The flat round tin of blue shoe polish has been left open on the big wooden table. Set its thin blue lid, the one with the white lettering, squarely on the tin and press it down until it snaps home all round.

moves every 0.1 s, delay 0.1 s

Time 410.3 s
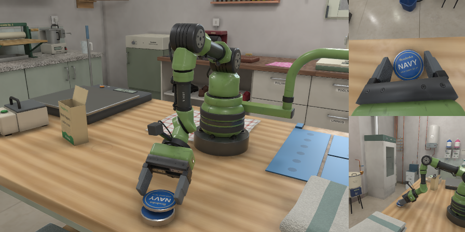C519 R492591386469558424407500538074

R498507495
R499506498
R500504499
R500502500500500500514
hold
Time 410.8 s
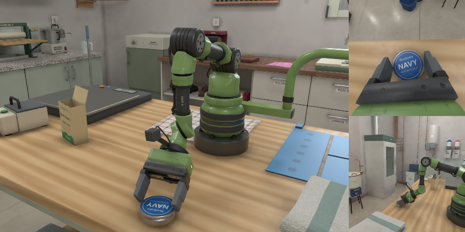C519 R491593384469558424407500538074

R500501500
hold
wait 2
R500496499
R499493498
R499491498
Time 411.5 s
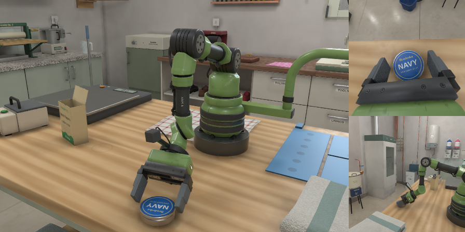C519 R491593384469558425407500538088

R499492499
R500494500
R500497500
hold
R500500500500500500460
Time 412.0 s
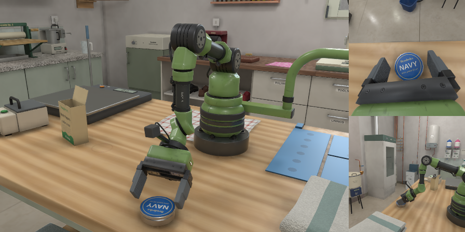C519 R491591383469558425407500538088

R500500500500500500460
R500500500500500500463
hold
hold
R500503500
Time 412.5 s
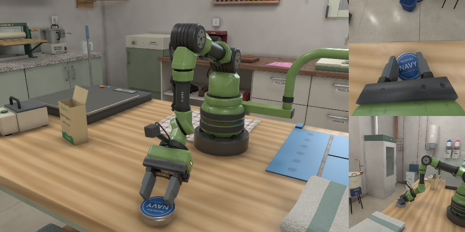C519 R491591383469558425407500538043

R500506500
R500509500
R501510501
R501510502
R502512503
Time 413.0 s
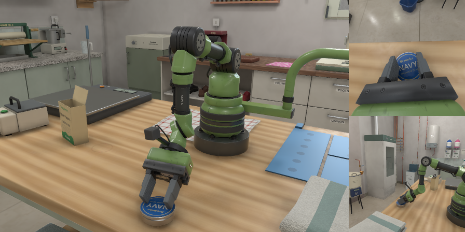C519 R491592383469557424408500538043

R502514503
R502514503
hold
R502513503
R501508501
